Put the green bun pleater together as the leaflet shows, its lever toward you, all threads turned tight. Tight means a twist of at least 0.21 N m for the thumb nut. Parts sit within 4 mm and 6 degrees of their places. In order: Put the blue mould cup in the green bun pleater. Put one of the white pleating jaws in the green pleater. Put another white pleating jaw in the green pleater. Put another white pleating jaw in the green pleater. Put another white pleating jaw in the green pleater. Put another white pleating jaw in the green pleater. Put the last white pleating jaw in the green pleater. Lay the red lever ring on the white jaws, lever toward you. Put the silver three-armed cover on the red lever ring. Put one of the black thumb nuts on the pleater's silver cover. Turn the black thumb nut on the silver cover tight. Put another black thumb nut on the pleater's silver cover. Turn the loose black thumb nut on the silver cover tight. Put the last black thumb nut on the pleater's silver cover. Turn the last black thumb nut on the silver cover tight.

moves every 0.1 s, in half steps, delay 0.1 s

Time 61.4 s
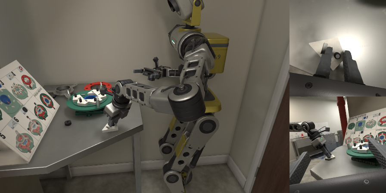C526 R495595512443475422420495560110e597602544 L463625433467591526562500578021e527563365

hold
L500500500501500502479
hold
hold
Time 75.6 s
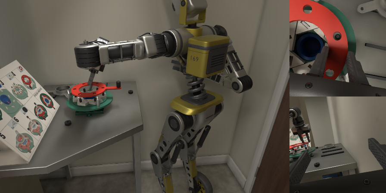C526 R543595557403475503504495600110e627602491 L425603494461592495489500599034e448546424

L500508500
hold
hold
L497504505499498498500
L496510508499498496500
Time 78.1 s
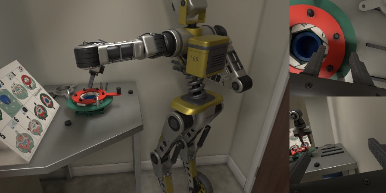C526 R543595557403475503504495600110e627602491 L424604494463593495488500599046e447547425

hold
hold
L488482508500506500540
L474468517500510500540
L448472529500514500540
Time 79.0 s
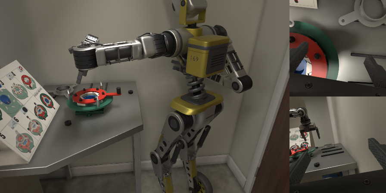C526 R543595557403475503504495600110e627602490 L409599503462593500502501600106e443550432

L411526549501520502500e479514553
L413530549501520502500
L415536548501520502500
L418540547501520504500
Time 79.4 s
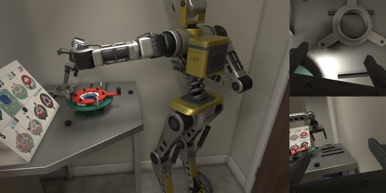C526 R543595557403475503504495600110e627602490 L389604514462592506517500599106e439554445

L425542543501518504500
L448542529501514502500
L471538515501510502500
L487524506
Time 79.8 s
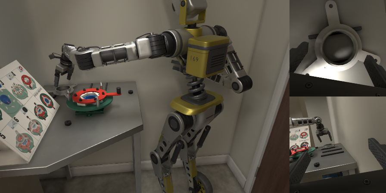C526 R543595557403476503504495600110e627602490 L374613523463592511530500595106e436559458

hold
hold
hold
L499514503
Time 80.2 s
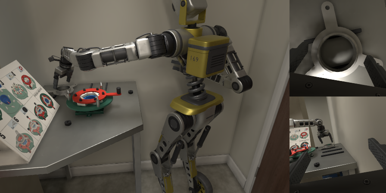C526 R543595557403475503504495600110e627602490 L373616524462592512532500595106e436560460

L497528505499500498500
L499532504
L501526502
L501520502
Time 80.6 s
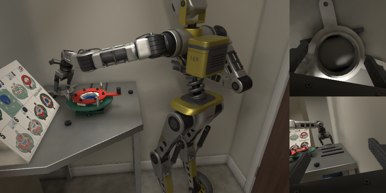C526 R543595557403475503504495600110e627602490 L372621525463592512532500595106e437562461

L498518501
L500512500
hold
hold
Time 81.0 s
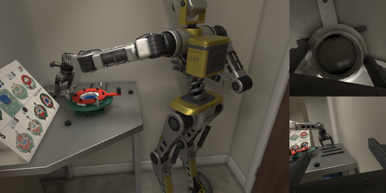C526 R543595557403475503504495600110e627602490 L372624525463592512532500595106e437563462

hold
L500500500500502500460
L500500500500502500460
L500500500500500500460
hold
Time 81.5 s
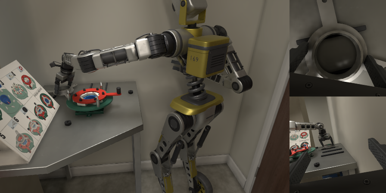C526 R543595557403475503504495600110e627602490 L372624525463592512533500595106e437563462

hold
hold
L500500500500500500460
L500500500500500500490
L500488500500500500490
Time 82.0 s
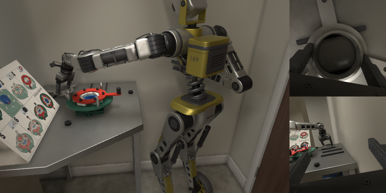C526 R543595557403475503504495600110e627602490 L372624525463592512532500595087e437563462

L500466500500500500490
L508442491
L524424478
L542422466
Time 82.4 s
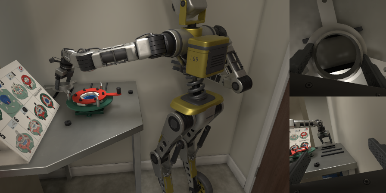C526 R543595557403475503504495600110e627602491 L375613523463592512532500595087e437559457

L556434453
L566448443
L571458440500498500500
L574466436
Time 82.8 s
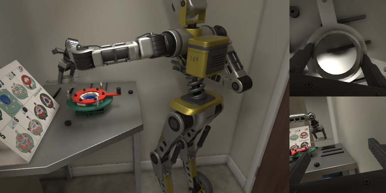C526 R543595557403475503504495600110e627602491 L386602513462592512532500595087e439554444

L576472436
L577478433
L577482433
L577486433
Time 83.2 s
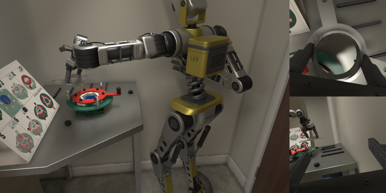C526 R543595557403475503504495600110e627602491 L403596498462592512532500595087e447547426

L577490433e562470432
L578496435e568476436
L576500436
L563510446
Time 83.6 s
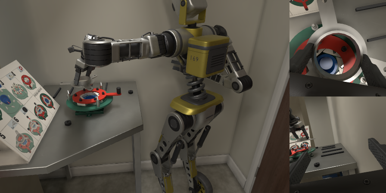C526 R543595557403475503504495600110e627602491 L419594484462592512532500595087e460540411

L542522466
L520522483
L506510494
hold
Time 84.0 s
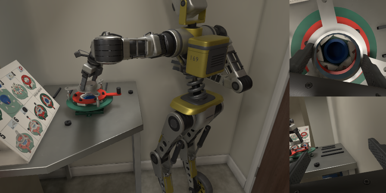C526 R543595557403475503504495600110e627602491 L427598477463592512531500595087e471536403

hold
L499504503
L497510503
L497512503
L498512501
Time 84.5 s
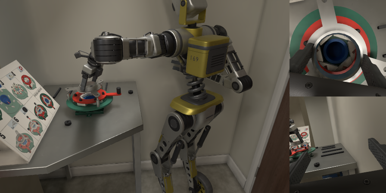C526 R543595557403475503504495600110e627602490 L427599478463592512532500595087e470536404

L500510500
L500510500
L500506500
hold
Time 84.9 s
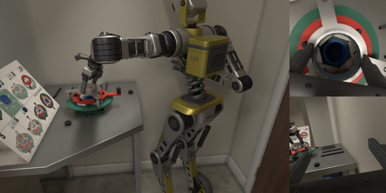C526 R543595557403475503504495600110e627602490 L427602478463592512532500595087e470536404

hold
L502506499
L502512499
L500512500
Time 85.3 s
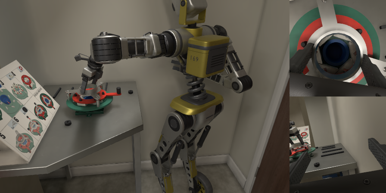C526 R543595557403475503504495600110e627602490 L427603478463592512532500595087e469536404

L500510500499500498500
hold
hold
L500502500500500500513
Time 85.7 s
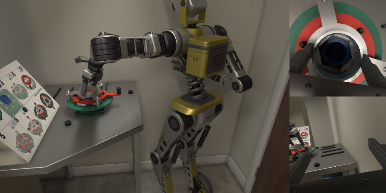C526 R543595557403475503504495600110e627602490 L427605478463592512532500595087e469536405

hold
hold
hold
L500498500
L500486500
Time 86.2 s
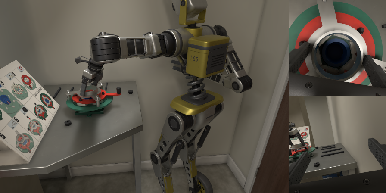C526 R543595557403475503504495600110e627602490 L427605478463592512532500595100e469536405

L500470500
L500466500
L500470500
L500482500
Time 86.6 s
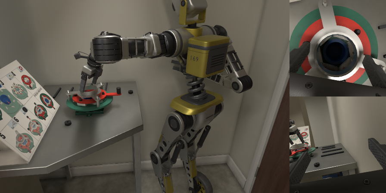C526 R543595557403475503504495600110e627602490 L427598478463592512532500595100e470536404

hold
hold
L500500500
L499498503500500500460
L490484514501494504460
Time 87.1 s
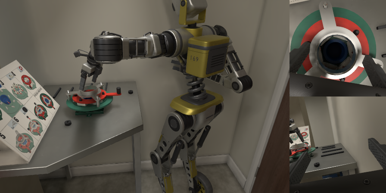C526 R543595557403475503504495600110e627602490 L427598478463592512532500595100e470536404

L476474529502484506460
L457480549501476508479
L440494568502472512500
L426506572502470512500
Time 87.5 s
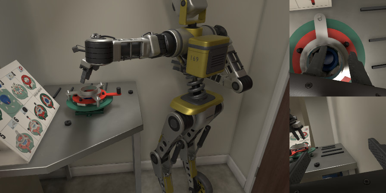C526 R543595557403475503504495600110e627602490 L418594488456589507516501599041e457541414

L421514567502468512500
L415520556502468514500
L409524544500468515500
L404530527498468513500
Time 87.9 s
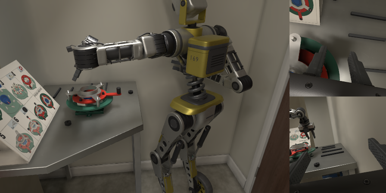C526 R543595557403475503504495600110e627602490 L399598501447585496492500600041e443550433

L401534511498468513500
L398534490498468513500
L400536475496468514500e486518549
L404538461494468514500e489512543
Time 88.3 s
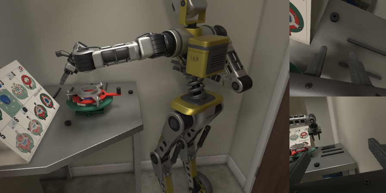C526 R543595557403475503504495600110e627602490 L380604501443581482470500595041e439556443

L408536454496470514500e491516543
L412536448495470512500
L422538447495472510500
L444538457494478508500
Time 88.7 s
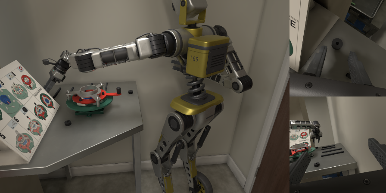C526 R543595557403475503504495600110e627602490 L361613492443575466448500586041e437560454

L466534471496486506500
L485520486497494505500
L496506495499498503500
hold
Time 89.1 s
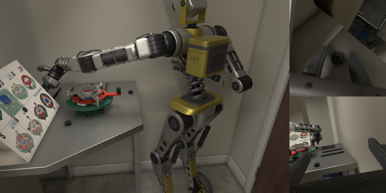C526 R543595557403475503504495600110e627602490 L355619487444571458440500580041e437563462

hold
L495514504
L494526506502502499500
L496530508501502497500
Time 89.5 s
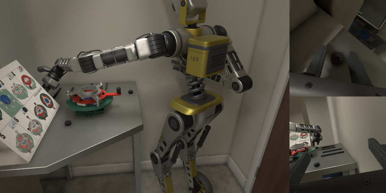C526 R543595557403475503504495600110e627602490 L354621488444572459441500580041e437564463

L499526503
L501524502
L500518500
L500510500
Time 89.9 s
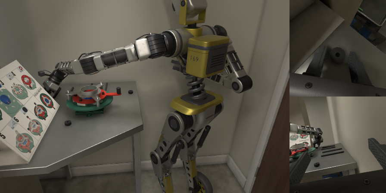C526 R543595557403475503504495600110e627602490 L354626488444572459441500581041e438567466

L500504500
hold
hold
L500500500500500500460
hold
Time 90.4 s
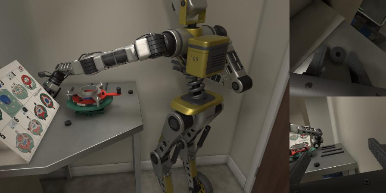C526 R543595557403475503504495600110e627602490 L354627488444572459441500581041e438567467

hold
hold
L500486500
L500462500
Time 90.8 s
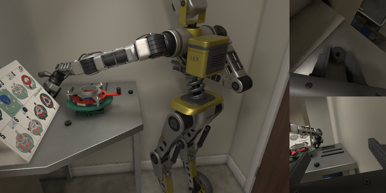C526 R543595557403475503504495600110e627602490 L354627488444572459441500581029e438567467

L500432500
L500408500
L502396499
L504392499
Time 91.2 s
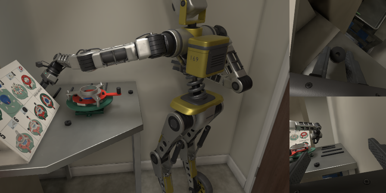C526 R543595557403475503504495600110e627602491 L354610488444572459441500581029e437562462

L515394495
L532398490
L553414483
L576434476
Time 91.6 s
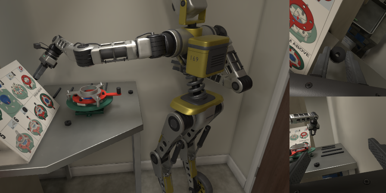C526 R543595557403475503504495600110e627602491 L361586486444572459441500581029e437552452

L591460471
L600486470
L602508470
L601526468
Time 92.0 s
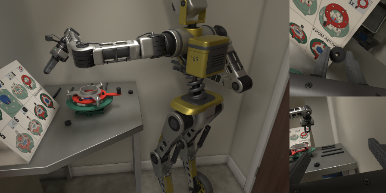C526 R543595557403475503504495600110e627602491 L379580481443572459441500581029e440550440

L595544470
L586560475500498500500
L565566481
L536562488499500498500
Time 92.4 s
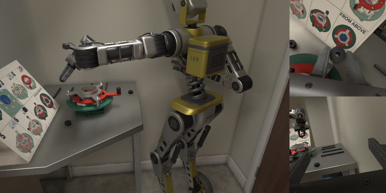C526 R543595557403475503504495600110e627602491 L399590474443571459441499581029e446548428

L513546496
L504522499
hold
hold
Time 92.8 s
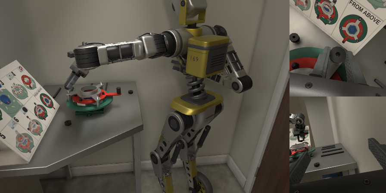C526 R543595557403475503504495600110e627602491 L402597473444572459441500581029e447548426

hold
L496508506
L492514509
L496514506
L498510501
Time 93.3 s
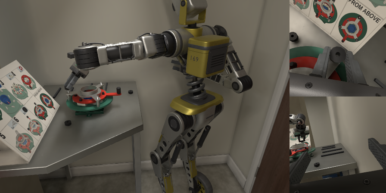C526 R543595557403475503504495600110e627602490 L401599474444572459441500581029e446548427

L500510500
L500512500
L500510500
L500508500
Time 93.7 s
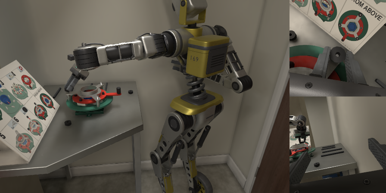C526 R543595557403475503504495600110e627602490 L401601474444572459441500581029e446549427

L500506500
hold
hold
L500504500501500497510
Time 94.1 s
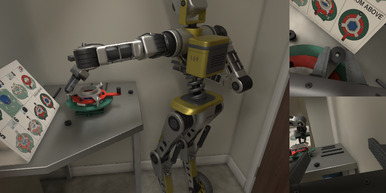C526 R543595557403475503504495600110e627602490 L401602474444572459441500581029e446549428

L500504500501500497509
hold
hold
L500500500501500497500
L500502500506500492500
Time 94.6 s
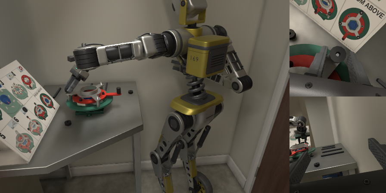C526 R543595557403475503504495600110e627602490 L401603474445573459441500581038e446549427

L497500499512500486500
L499500498516500478500
L499502498519500475500
L498502501521500472500
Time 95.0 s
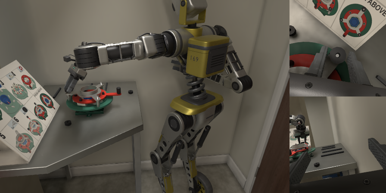C526 R543595557403475503504495600110e627602490 L401603474453581465441500581038e447547425

L498502501521500472500
L500502500519500473500
L501502497519500473500
L502504499521500474500
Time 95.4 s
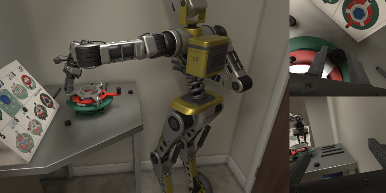C526 R543595557403475503504495600110e627602491 L401603474471593478441501581038e449545422

L501504502521500474500
L503502503519500475500
L503502503516500478500
L503502501513500483500
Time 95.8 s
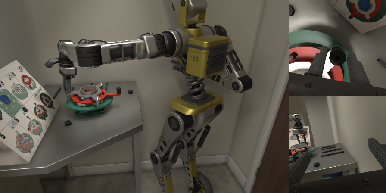C526 R543595557403475503504495600110e627602490 L401604475490599493441500581038e450545421

L503500501509482489500
L502500499503446497500
L500500500500420500500
L500500500500414500500
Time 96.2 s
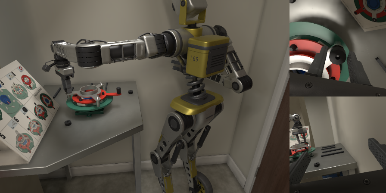C526 R543595557403475503504495600110e627602490 L402604475499600500427500568038e450545421

L500500500500414500500
L500502500500412500500
L500500500500412500500e499506498
L500500500500414500500
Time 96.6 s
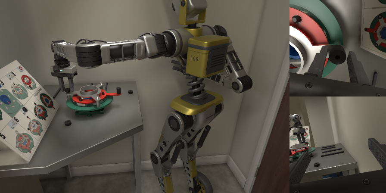C526 R543595557403475503504495600110e627602490 L402604475499600499400500509038e450545422

L500500500500434500500
L500500500500468500500
hold
hold
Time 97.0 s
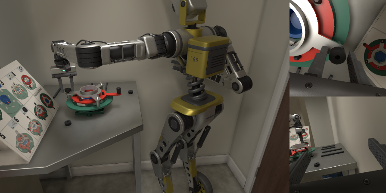C526 R543595557403475503504495600110e627603491 L401604475500600499407499463038e450545422

L500500500500546500462
L500500500500592500500
L500500500500608500500
L500500500500610500500
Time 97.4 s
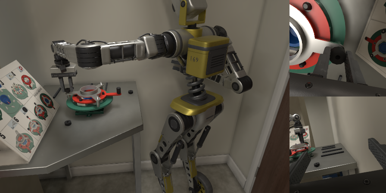C526 R543595557403475503504495600110e627603491 L402604475500600499400500496027e450545422

L500500500500610500500
L500500500500610500500
L500500500500610500500
L500500500498610501500
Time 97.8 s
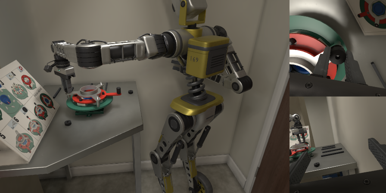C526 R543595557403475503504495600110e627603491 L402604475499600500430500571027e450545421

L500500500498610501500
L500502500498610501500
L499502498498608501500
L499502498498608501500
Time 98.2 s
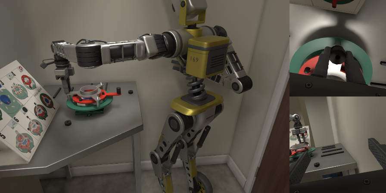C526 R543595557403475503504495600110e627603491 L402604475499600500505500600027e450545421

L499502498498610501500
L499502498498610501500
L499502498498610501500
L499502498498610501500
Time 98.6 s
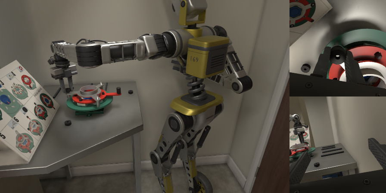C526 R543595557403475503504495600110e627603491 L402604475500600501577500564027e450545421

L499502498498610501500
L499502498498610501500
L499502498499610503500
L499502498499610503500e501504497
